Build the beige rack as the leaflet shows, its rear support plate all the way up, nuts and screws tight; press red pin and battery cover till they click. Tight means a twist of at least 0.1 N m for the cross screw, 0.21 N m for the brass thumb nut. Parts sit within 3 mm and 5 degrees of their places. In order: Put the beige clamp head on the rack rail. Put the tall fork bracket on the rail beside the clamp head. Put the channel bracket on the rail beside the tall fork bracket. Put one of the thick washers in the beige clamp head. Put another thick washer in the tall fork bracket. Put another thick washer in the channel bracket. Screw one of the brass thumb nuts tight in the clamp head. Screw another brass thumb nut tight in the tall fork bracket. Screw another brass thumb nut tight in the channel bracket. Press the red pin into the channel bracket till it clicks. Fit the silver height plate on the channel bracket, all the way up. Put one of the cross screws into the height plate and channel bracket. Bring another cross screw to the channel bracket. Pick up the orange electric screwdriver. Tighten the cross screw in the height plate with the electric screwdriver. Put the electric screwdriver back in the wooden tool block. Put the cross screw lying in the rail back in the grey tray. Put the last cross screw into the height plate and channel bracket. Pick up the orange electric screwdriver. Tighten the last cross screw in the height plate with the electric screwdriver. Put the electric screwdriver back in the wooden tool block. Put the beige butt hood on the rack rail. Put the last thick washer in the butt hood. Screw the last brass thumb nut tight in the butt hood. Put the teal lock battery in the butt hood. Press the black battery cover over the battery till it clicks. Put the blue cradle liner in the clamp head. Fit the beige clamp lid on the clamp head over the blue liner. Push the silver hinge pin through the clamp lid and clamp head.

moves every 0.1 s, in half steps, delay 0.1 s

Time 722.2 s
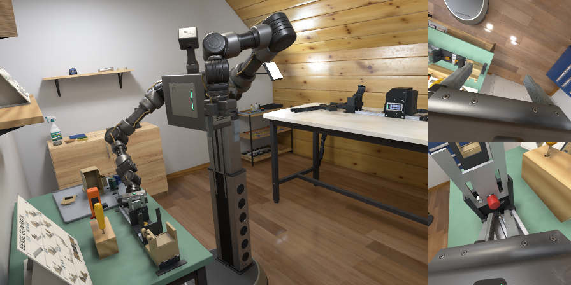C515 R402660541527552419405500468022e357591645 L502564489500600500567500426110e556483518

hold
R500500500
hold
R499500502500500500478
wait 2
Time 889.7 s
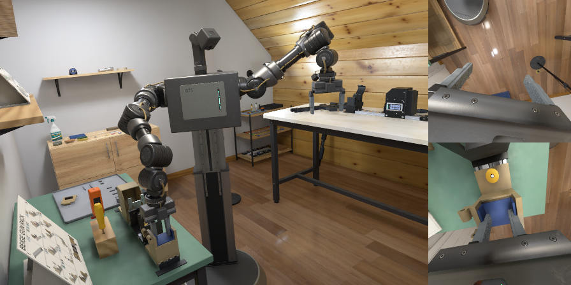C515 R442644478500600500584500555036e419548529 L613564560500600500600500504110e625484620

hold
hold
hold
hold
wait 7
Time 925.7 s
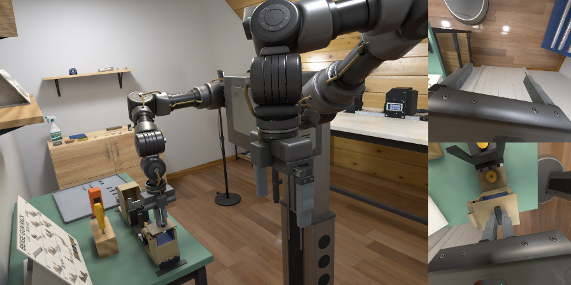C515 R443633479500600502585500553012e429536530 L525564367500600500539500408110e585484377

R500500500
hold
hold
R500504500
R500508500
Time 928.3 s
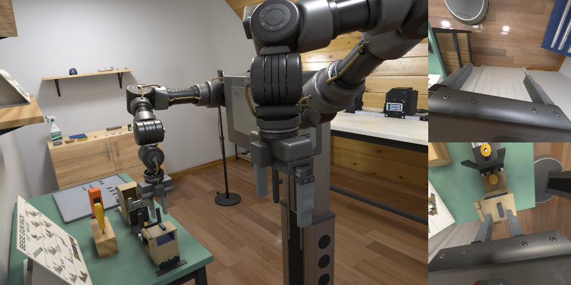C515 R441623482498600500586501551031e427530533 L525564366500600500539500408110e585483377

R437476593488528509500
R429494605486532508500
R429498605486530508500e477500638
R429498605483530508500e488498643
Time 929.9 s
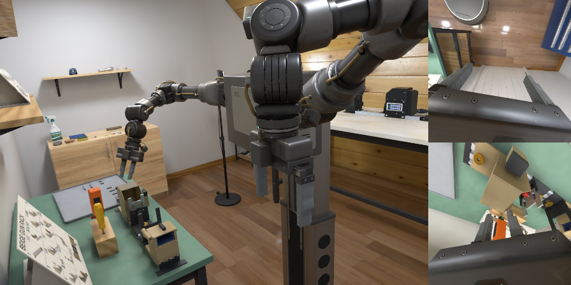C515 R389617560470590468593520469031e438534630 L525564367500600500539500408110e585483377

R430502603478528501500
R433516599477526500500
R436534597477524500500
R438550591479524499500
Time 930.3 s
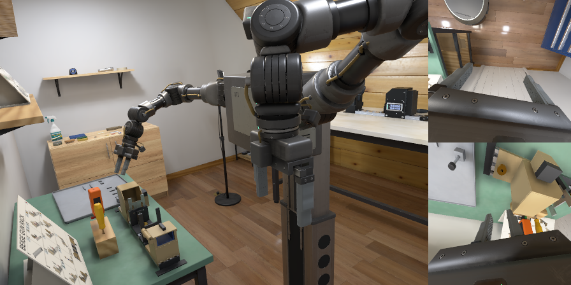C515 R376619579464585461586513451031e447537640 L525564367500600500539500408110e585484377

R443562587479522499500
R444566581479520499500
R449564577482518499500
R459552559487516499500
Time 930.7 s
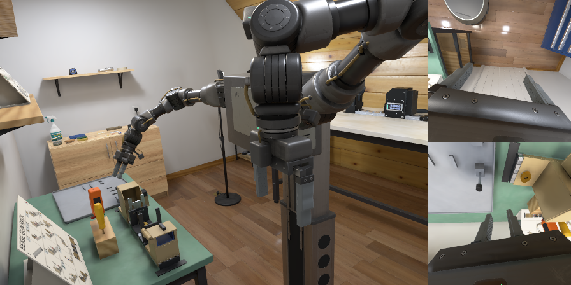C515 R364631596459579455578505438031e448544640 L525564367500600500539500408110e585484377

R470540545488512500500
R484522523
hold
hold
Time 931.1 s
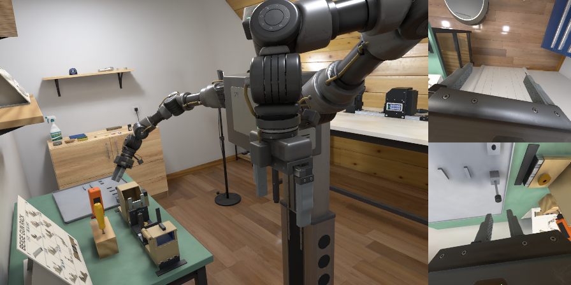C515 R359637604457577452574500433031e445550637 L525564367500600500539500408110e585484377

hold
hold
R498514496500502500500
R497528493
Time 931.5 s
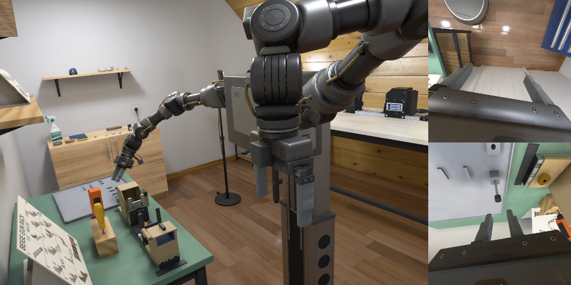C515 R359637604456577453574500433031e445550637 L525564367500600500539500408110e585484377

R500540493
R500540496
R501536498e489518484
R500528500
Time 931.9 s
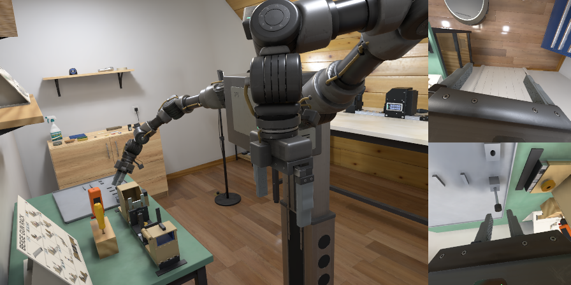C515 R359644603456577453573500432031e444554634 L525564367500600500539500408110e585484377

hold
R501506498
hold
hold
R500500500498500499470
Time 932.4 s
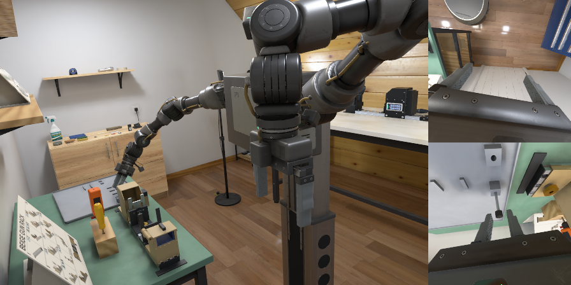C515 R359647602456576453573500432031e443556633 L525564367500600500539500408110e585484377

hold
hold
hold
hold
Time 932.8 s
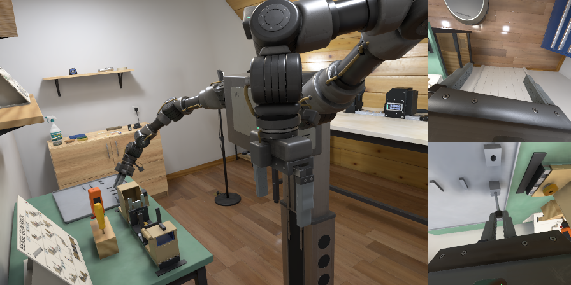C515 R359647603456576452573499432014e443556632 L525564367500600500539500408110e585484377

hold
R500490500
R500474500
R502452501
R503434499503500499500
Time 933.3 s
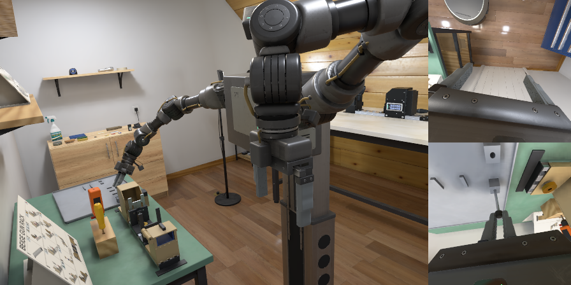C515 R359646602456576452573499432014e443555633 L525564367500600500539500408110e585484377

R515422490507500497500
R533420476516498493500
R554430461524498487500
R570444451531496484500
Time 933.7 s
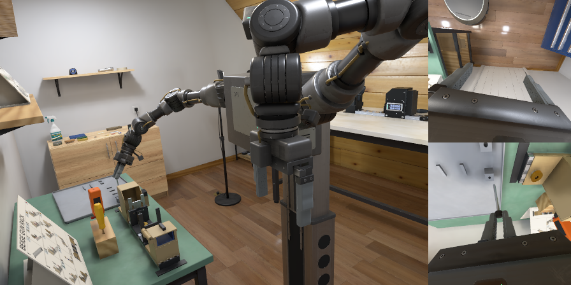C515 R363630600458580458573502432014e447546639 L525564367500600500539500408110e585484377

R577456446535496481500
R581460444536496480500e483462485
R578460445536496480500e471460471
R580458446536494480500e460458457
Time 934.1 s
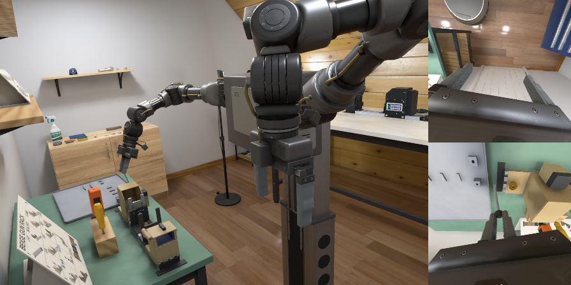C515 R378621590469592476575508435014e447538640 L525564367500600500539500408110e585484377

R580458446534494479500e453462446
R581458444534496479500e447454433
R580460446534496479500e444442419
R575462450531496479500e447430409
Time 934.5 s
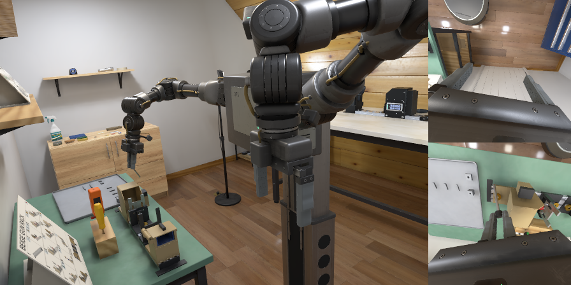C515 R393613580481598496579513440014e440530632 L525564367500600500539500408110e585484377

R563464459529498480500e456426410
R550472467522498483500e467436419
R534480479516500489500e479458443
R518492490e490478470
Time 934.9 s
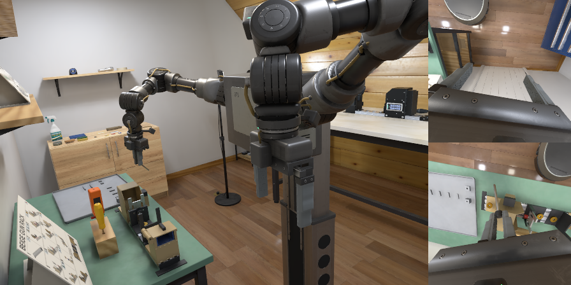C515 R404607572492599513582514444014e432517616 L525564367500600500539500408110e585484377

hold
hold
hold
hold
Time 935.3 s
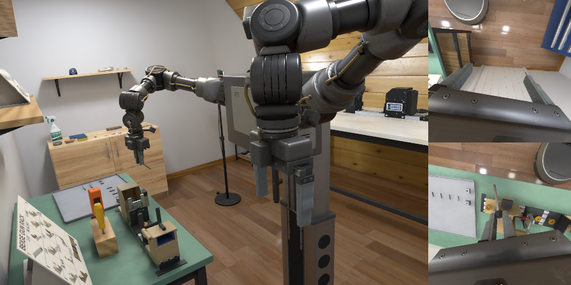C515 R405606572494599515581514444014e430514612 L525564367500600500539500408110e585484377

B500500505
B500500513
B500500524
L503500499 B500500534
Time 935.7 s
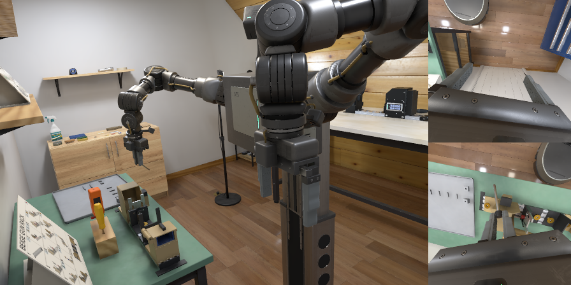C515 R404606568493599515583514445014e429514610 L528564366500600500541500409110e587484377

R502498497 B500500543
R500498496500498500500 L504500498 B500500552
L504500498 B500500560
R501500498 B500500567
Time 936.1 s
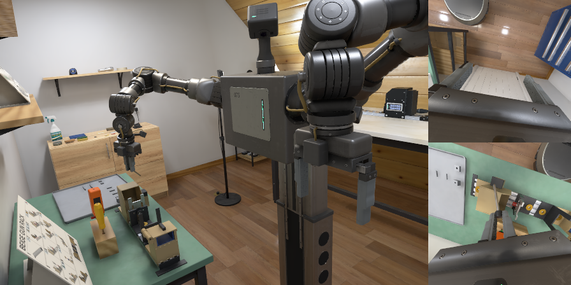C515 R399606548491599514589514457014e419514595 L548564364500600500553500415110e603484382

R501500498 B500500573
L502500501 B500500578
B500500581
B500500584
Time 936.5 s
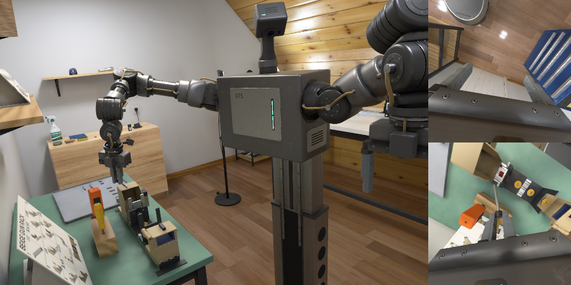C515 R397606515489599511596514477014e407514566 L581564366500600500569500428110e631484394

L502500501 B500500587
B500500588
B500500586
B500500584
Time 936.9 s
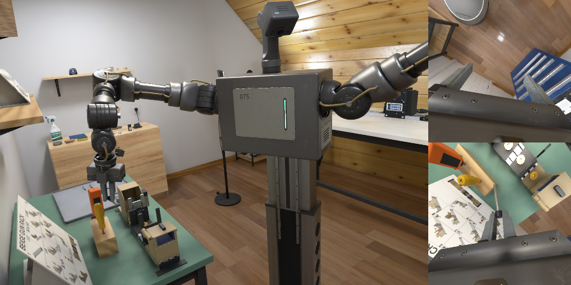C515 R403606476486599509599514501014e400514529 L618564377500600500585500447110e659484416

B500500581
B500500575
B500500571
B500500564
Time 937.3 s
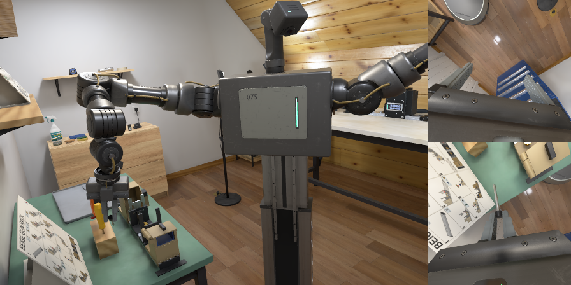C515 R415606446485599506597514521014e402514493 L645564392500600500594500465110e680484443

B500500557
R499500502 B500500550
B500500540
R498500503 L498498499 B500500529
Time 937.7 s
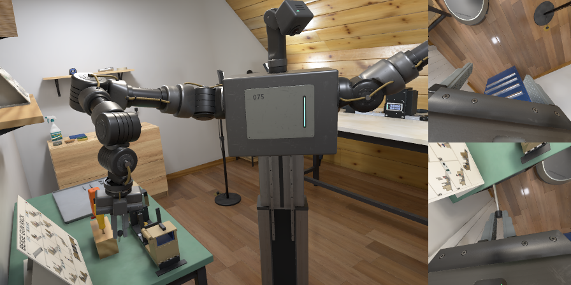C515 R430606422484599503591514538014e409514467 L667564411500600500598500483110e691484465

L497498498 B500500520
B500500510
R496500502 L496500500
hold
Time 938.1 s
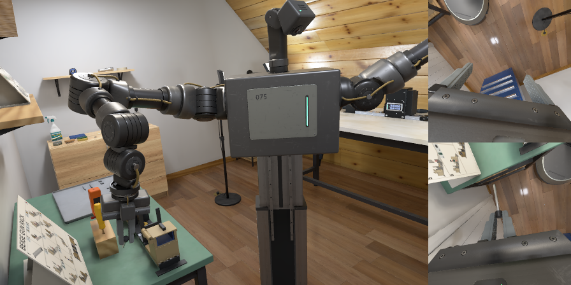C515 R435606416484599502589514543014e412514458 L672564416500600500599500488110e694484473

L498500499
R500500500
hold
hold
R503506507503500502500
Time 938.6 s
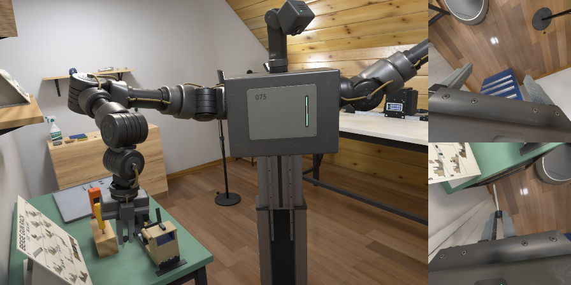C515 R435606417484599502590514542014e412514459 L672564416500600500599500488110e694484473

R506512513510500503500e517492480
R511522521516498508500e530488462
R515530525522498511500e540494449
R520540533528496512500e547512437
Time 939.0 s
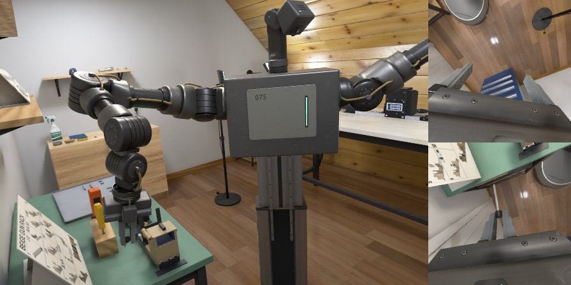C515 R435608419482598507589513543014e415513455 L671564416500600500599500488110e694484473

R523548540534496514500e560516429
R525550543537496513500e574520421
R524554545536498515500e573528425
R525554543537498513500
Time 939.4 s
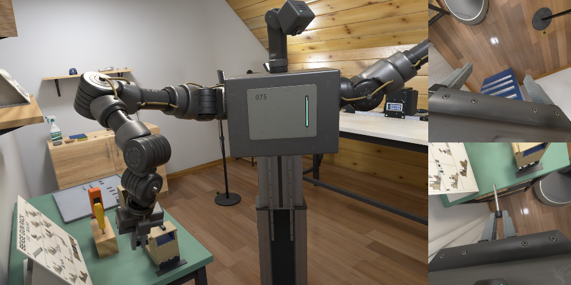C515 R440617426473593526587512548014e426516442 L672564416500600500599500488110e694484473

R525554543537498513500
R527554544538498511500e576570441
R527556544538498511500e589566442
R526554542536498510500e591566450
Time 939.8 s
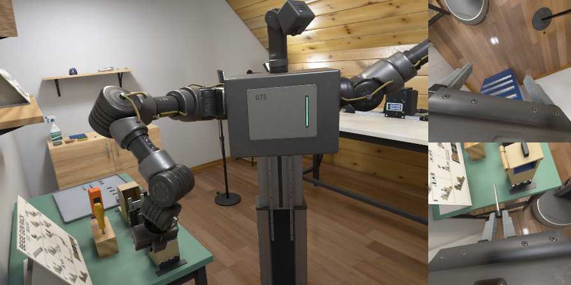C515 R445628434465581547585507552014e440527429 L672564416500600500599500488110e693484473

R524550538532498510500e577572462
R512538538524498507500
R498522534514500504500
R492510525506500501500
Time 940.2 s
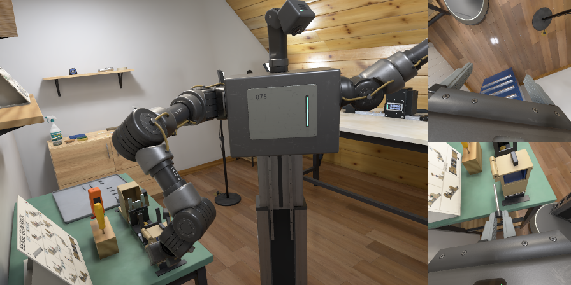C515 R449637442459566563584501554014e454540422 L672564416500600500599500488110e694483473

hold
hold
R501498498
hold
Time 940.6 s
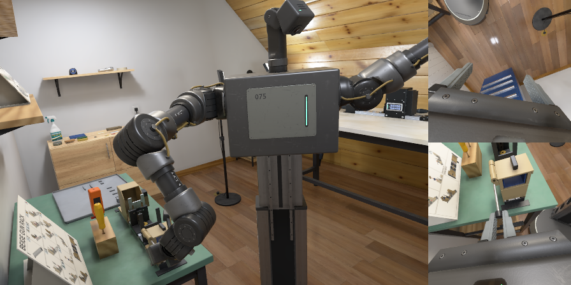C515 R448639445459564565584500554014e454542422 L671564416500600500599500488110e694483473

hold
R493504512
R486508522
R486506522
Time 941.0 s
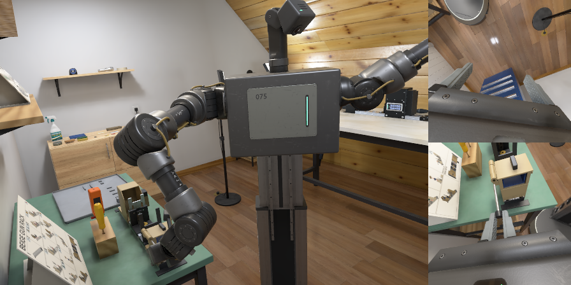C515 R448638445459564565584500554014e453542422 L672564416500600500599500488110e694483473

R493502512
R497496505
R501494503
R501492503
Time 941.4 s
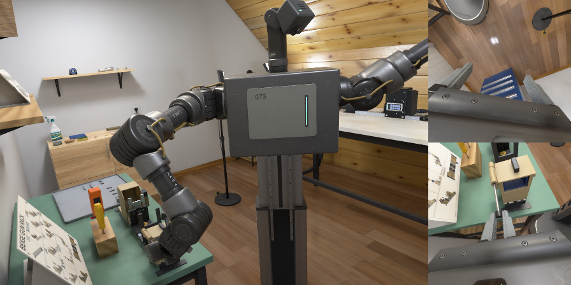C515 R446639448459565565584500554014e451542423 L671564416500600500599500488110e694483473

hold
R495498504
R494502506502502501500
R496502507
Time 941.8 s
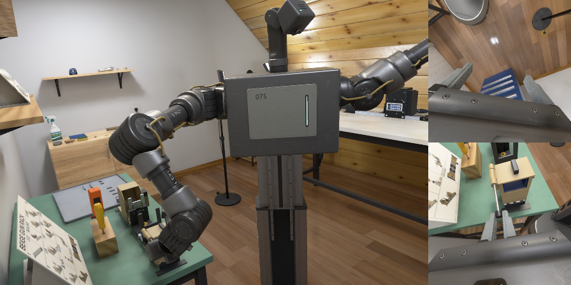C515 R446638448459565564584500554014e450541423 L672564416500600500599500488110e694483473

hold
hold
hold
hold
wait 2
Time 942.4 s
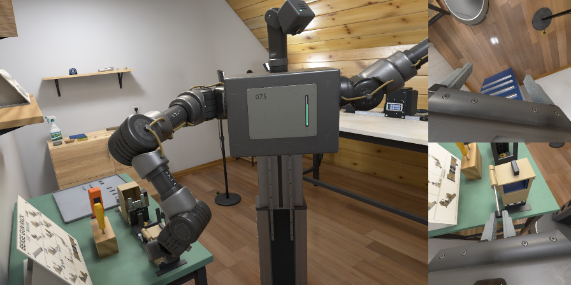C515 R445639449459564565585500553014e450542424 L671564416500600500599500488110e694483473

hold
R496500507
R491500515
R486502522
R486502522
R491502515
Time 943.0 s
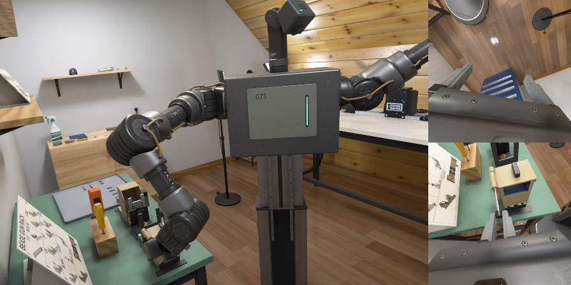C515 R444639451459564565585500553014e448542425 L672564416500600500599500488110e694483473

hold
hold
hold
R495500509
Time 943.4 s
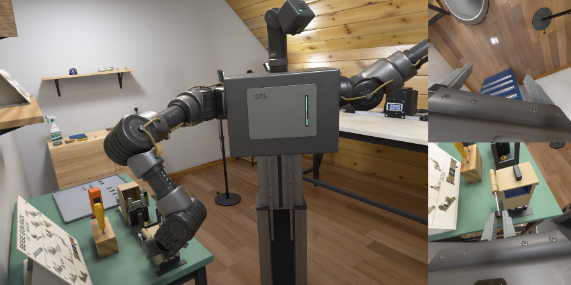C515 R443639453459564565585500553014e446542425 L671564416500600500599500488110e694483473

R489500519
R484500526
R483500527
R484500526
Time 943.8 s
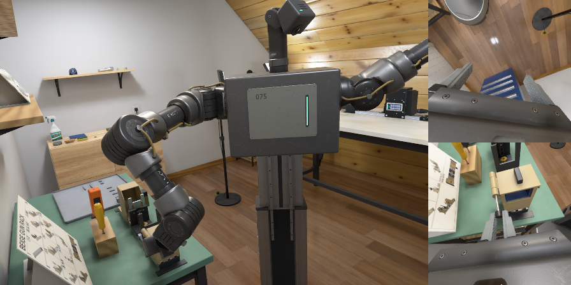C515 R441639456459564565585500553014e444542427 L672564416500600500599500488110e694483473

R485500524
R491500515
hold
hold
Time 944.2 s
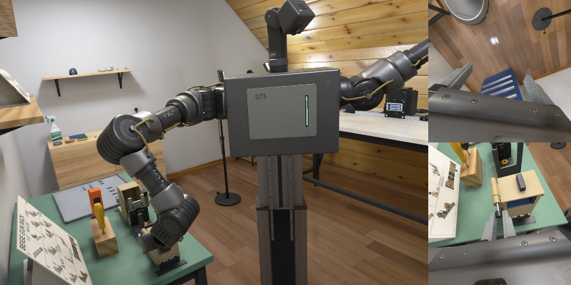C515 R439639460459564565585500553014e440542429 L672564416500600500599500488110e694483473

hold
R496500507
R492500514
R488500521
R489500519
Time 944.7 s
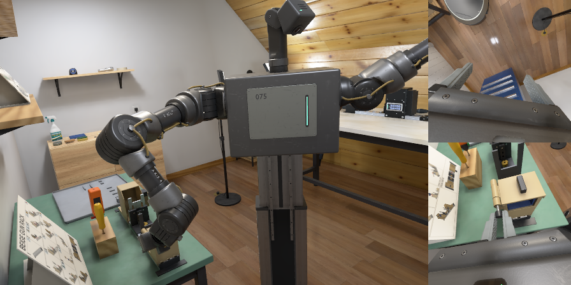C515 R438639461459564565585500553014e439542429 L672564416500600500599500488110e694483473

R492500514
hold
R497500505500500500500
hold
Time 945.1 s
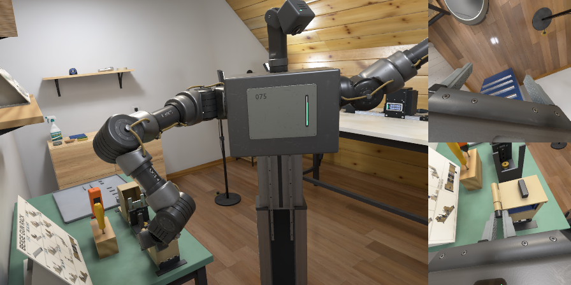C515 R437639463459564565585500553014e437542430 L672564416500600500599500488110e694483473

hold
R499500502500500500516
R501500498
R507496488
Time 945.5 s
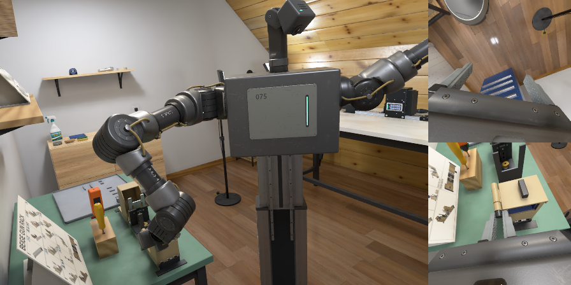C515 R437639463459565565585500553014e437542430 L672564416500600500599500488110e694483473

R515490476
R526480457
R536474445
R544466431
